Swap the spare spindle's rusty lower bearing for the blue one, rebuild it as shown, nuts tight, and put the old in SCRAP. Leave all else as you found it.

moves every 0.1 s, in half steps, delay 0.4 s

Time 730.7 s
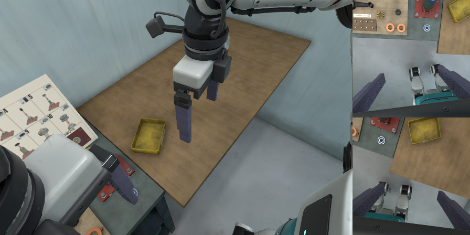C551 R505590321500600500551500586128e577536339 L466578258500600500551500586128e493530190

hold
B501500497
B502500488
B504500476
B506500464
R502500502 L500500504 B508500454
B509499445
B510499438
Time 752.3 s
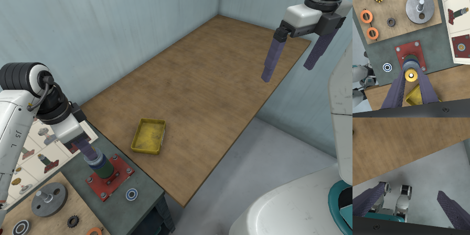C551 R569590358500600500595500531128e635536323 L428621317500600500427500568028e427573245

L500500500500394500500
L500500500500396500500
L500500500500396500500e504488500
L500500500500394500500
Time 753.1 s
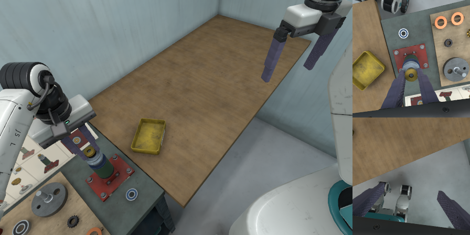C551 R569590358500600500595500531128e635536323 L428621317500600500437500423028e428571244

L500500500500396500500
L500500500500394500500
L500500500500394500500
L500500500500418500500
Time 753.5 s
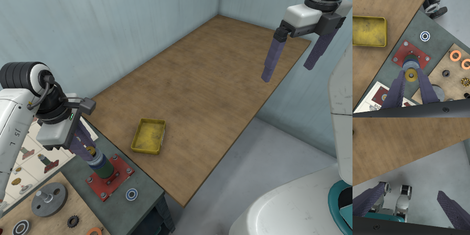C551 R569590358500600500595500531128e635536323 L428621317500600500513500401028e428570244

L500500500500462500500e504492498
hold
hold
hold
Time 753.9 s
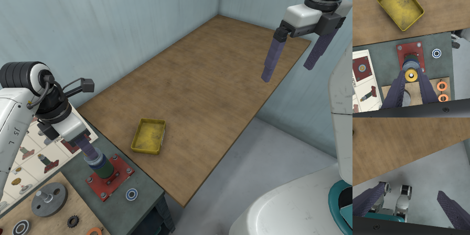C551 R569590358500600500595500531128e635536323 L428621317500600500579500439028e429569244

L500500500500500500511
hold
hold
hold
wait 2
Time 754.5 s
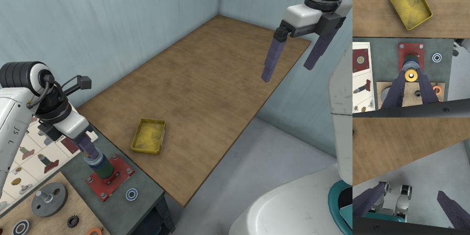C551 R569590358500600500595500531128e635536323 L428621317500600500585500447028e430568244

L500500500500524500500
L500500500500568500500
L500500500500596500500
L498500500500604500500
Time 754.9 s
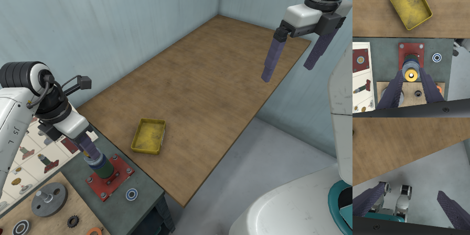C551 R569590358500600500595500531128e635536323 L428621317500600500585500447039e430568244

L498500500500606500500e498504500
L500500500500606500500
L502500500500604500500
L500500500500604500500
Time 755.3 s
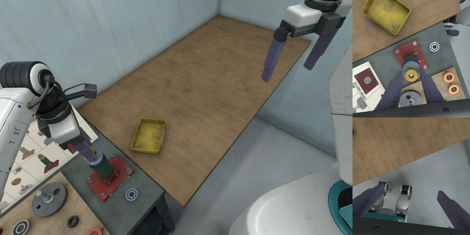C551 R569590358500600500595500531128e635536323 L428621317500600500545500411039e429569244

L500500500500606500500e500502500
L500500500500606500500
L500500500500606500500
L500502500500604500500
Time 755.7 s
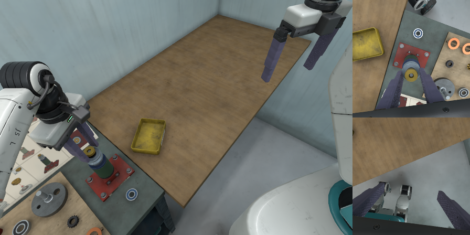C551 R569590358500600500595500531128e635536323 L428621317500600500457500410039e428571244

L500500500500604498500e500500500
L500498500500606498500
L500498500500606500500
L500502500500604500500
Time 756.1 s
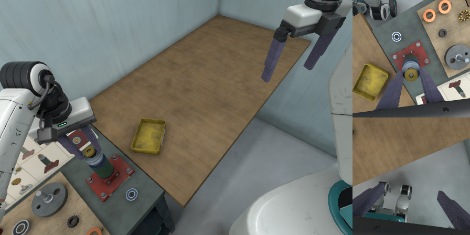C551 R569590358500600500595500531128e635536323 L428621317500600500408500461039e428572245

L500502500500604500500
L500500500500606500500e500500500
L500500500500606500500
L500500500500606500500
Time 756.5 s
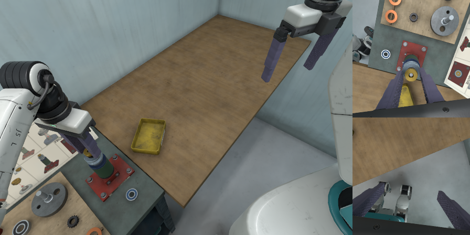C551 R569590358500600500595500531128e635536323 L428621317500600500408500540039e428573245

L500500500500604500500
L500500500500604500500e500500502
L500500500500606500500
L500498500500606500500
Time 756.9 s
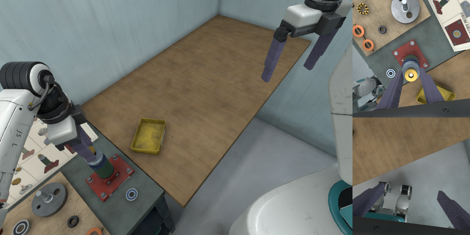C551 R569590358500600500595500531128e635536323 L428621317500600500466500594039e427574245

L500500500498580500500
L500500500498538500500
L500500500
hold
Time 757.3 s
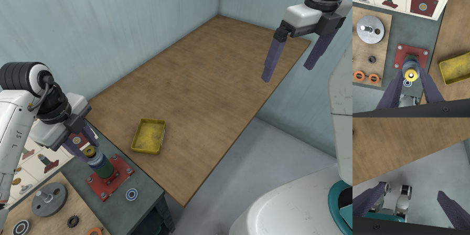C551 R569590358500600500595500531128e635536323 L428621317500600500554500584039e427576245

L500500500500498500460
hold
hold
hold
hold
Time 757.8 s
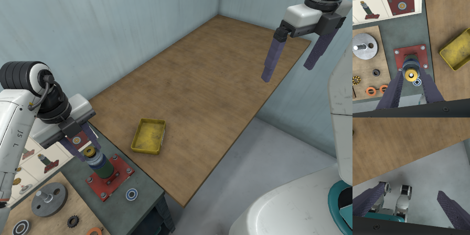C551 R569590358500600500595500531128e635536323 L428621317500600500567500574039e427576246

hold
L500500500500476500500
L500500500500432500500e502492496
L500500500500404500500
L500500500500396500500
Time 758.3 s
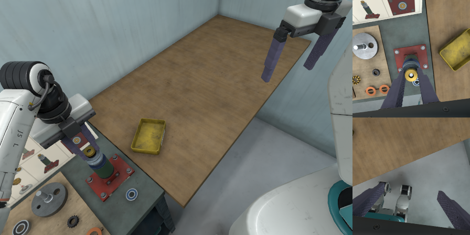C551 R569590358500600500595500531128e635536323 L428621317500600500567500574029e427576246

L500500500500396500500
L500500500500396500500e502494496
L500500500500394502500
L500500500500394502500
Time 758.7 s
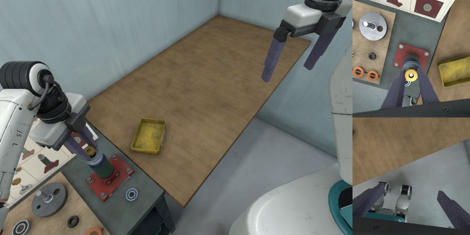C551 R569590358500600500595500531128e635536323 L428621317500600500519500598029e427575245

L500500500500394500500e502494498
L500500500500394500500
L500500500500394500500
L500500500500394500500e502494498
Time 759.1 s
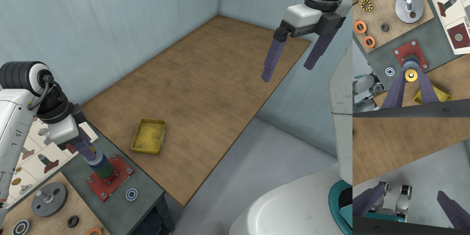C551 R569590358500600500595500531128e635536323 L428621317500600500442500581029e427574245

L500500500500396500500
L500500500500396500500
L500500500500394500500e504492498
L500500500500394502500
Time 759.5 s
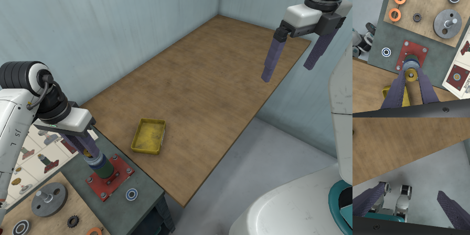C551 R569590358500600500595500531128e635536323 L428621317500600500401500513029e428573245

L500500500500394500500
L500500500500394500500
L500500500498396500500e504488500
L500500500500396500500
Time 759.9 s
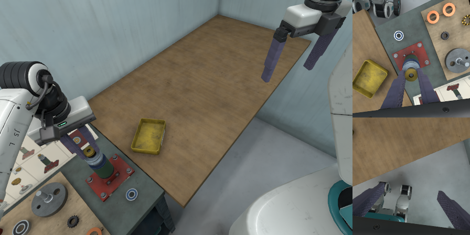C551 R569591358500600500595500531128e635536323 L428621317500600500422500437029e428572244

L500500500500394500500
L500500500498394500500
L500500500498394500500e504488500
L500500500500394500500
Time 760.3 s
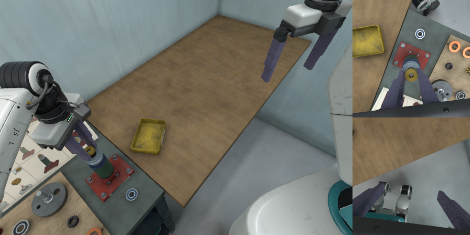C551 R569590358500600500595500531128e635536323 L428621317500600500492500400029e429570244

L498498500500420500500
L500494500500462500500
L500494500
L500496500
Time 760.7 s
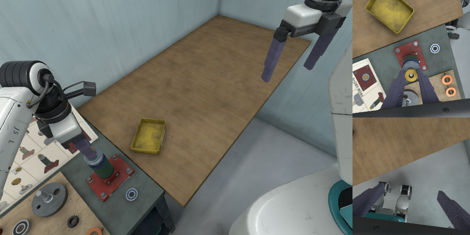C551 R569590358500600500595500531128e635536323 L428621317500600500568500426029e429569244

hold
hold
L500484500500514500500
L504468500500530500500
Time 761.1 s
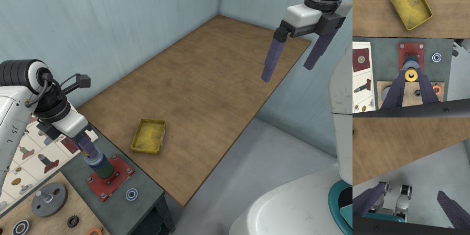C551 R569590358500600500595500531128e635536323 L428620317500600500585500447029e429568244

L514466500500548500500
L526470501500560500500e509482507
L543478505500564500500
L559486508500564500500
L571494508500564500500
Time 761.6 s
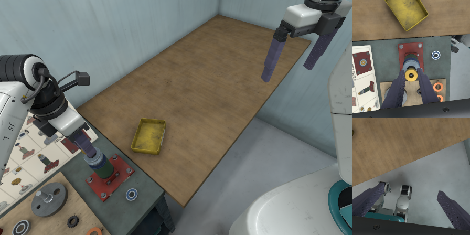C551 R569590358500600500595500531128e635536323 L428616317500600500578500438029e430567244

L581498509500564498500
L594504512500564498500
L602512513500564498500
L602522511500564500500e516482533
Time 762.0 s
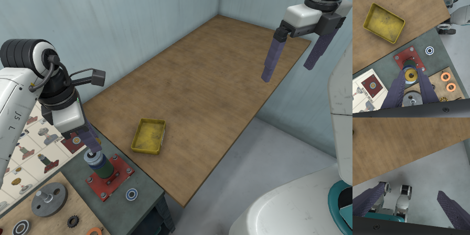C551 R569590358500600500595500531128e635536323 L437611318500600500540500409029e431564246

L600528511500564498500e518482536
L598536512500564498500
L594544512500564498500
L588552513502564498500
